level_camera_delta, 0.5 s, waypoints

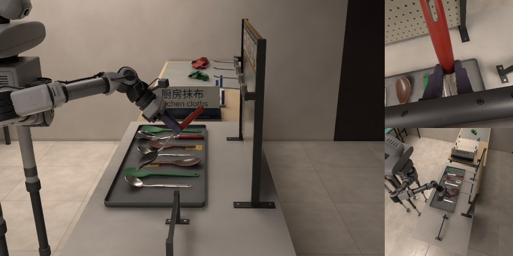R -52 453 1272, 71 70 -4, -5 -1 -100, 20. Base. Camera 686, 0 34 94, 100 1 0

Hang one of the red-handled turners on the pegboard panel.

R570418524497500424480 B500500500
